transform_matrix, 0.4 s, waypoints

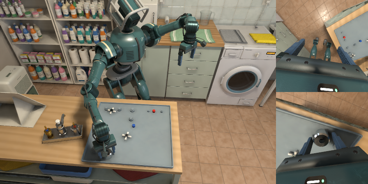R 525 -567 897, 0 0 -100, -28 -96 0, 64. L 494 86 1191, 0 0 -100, 0 -100 0, 110. Base. Camera 1053 -779 1837, -56 48 -68, 66 75 -2
right matrix: 0.960 -0.280 -0.004 0.525 -0.280 -0.960 0.000 -0.567 -0.004 0.001 -1.000 0.897; gripper: 0.064
left matrix: 1.000 0.000 0.000 0.494 0.000 -1.000 0.000 0.086 0.000 0.000 -1.000 1.191; gripper: 0.110
base: 0.000 0.000 0.000

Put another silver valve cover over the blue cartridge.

right gripper: 0.034
